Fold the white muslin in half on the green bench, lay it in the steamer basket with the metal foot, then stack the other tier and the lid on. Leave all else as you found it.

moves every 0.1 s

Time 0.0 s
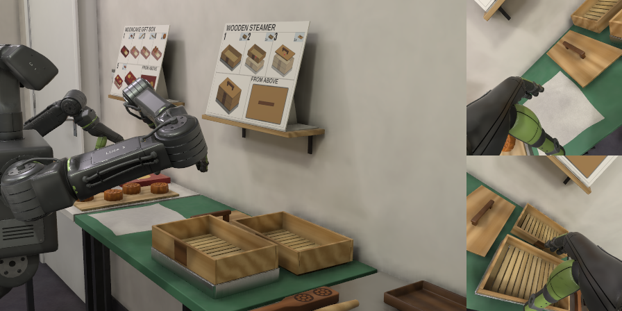C512 R467588634500600500591500541096t515488623i521606624m504606625r487607622l472604602e475556555 L407602712500600500409500458096t515512623i521394624m504394625r487393622l472396602e322593719

R499499498 L499499499
B501504502
R500499499 B504515507
L500499500 B507528512
B509538517
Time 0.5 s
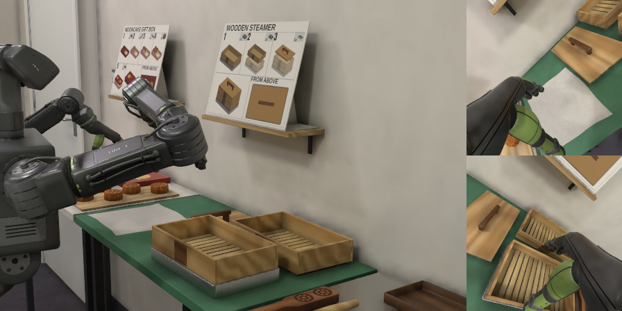C512 R465588643500600501590500543096t515488623i521606624m504606625r487607622l472604602e474556564 L403601720499600501410500456096t515512623i521394624m504394625r487393622l472396602e318593724

L498502506 B510544520
B511545520
B510540518
B507530514
B504517508
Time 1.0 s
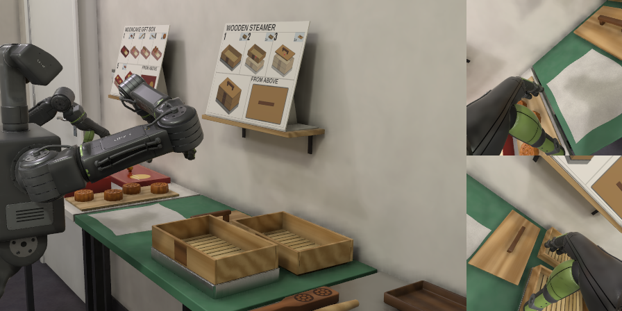C512 R456588673500600499587500549096t515488623i521606624m504606625r487607622l472604602e471556593 L389603745500600499414500450096t515512623i521394624m504394625r487393622l472396602e304592742

hold
hold
hold
hold
hold
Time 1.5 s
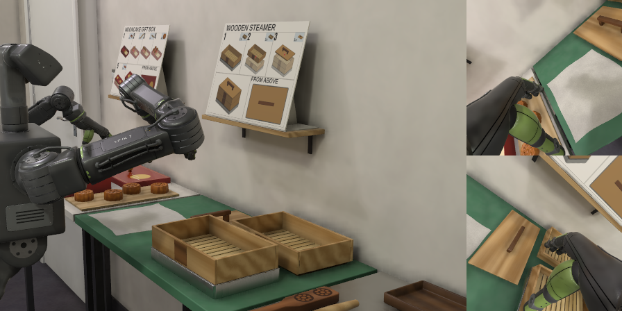C512 R456588672500600500587500549096t515488623i521606624m504606625r487607622l472604602e471556594 L389602744500600500414500450096t515512623i521394624m504394625r487393622l472396602e304592743

hold
hold
hold
hold
hold
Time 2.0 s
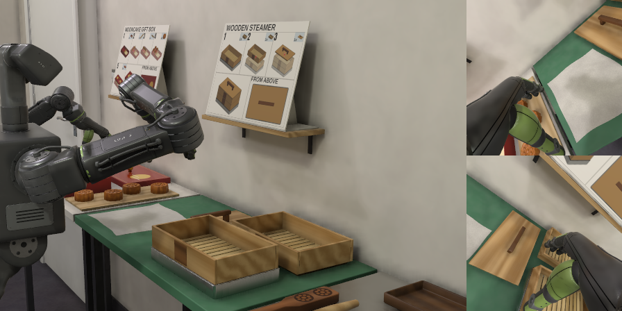C512 R456588672500600500587500549096t515488623i521606624m504606625r487607622l472604602e471556595 L389602744500600500414500450096t515512623i521394624m504394625r487393622l472396602e304592743

hold
hold
L501499499
L503500498500501500500
L505500498499502500500e503502502
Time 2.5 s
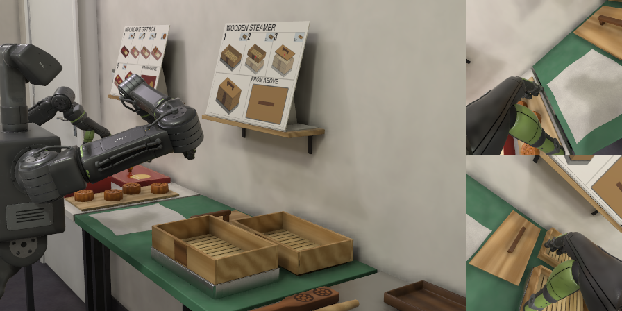C512 R456588672500600500587500549096t515488623i521606624m504606625r487607622l472604602e471556595 L390603745500600500413499451096t515512623i521394624m504394625r487393622l472396602e304592744

L506500498499503499500e506504502
L507500498499503499500e504502502
L508501498499503499500e504500502
L509501498500503499500e507501503
L510501498500503500500e508500504
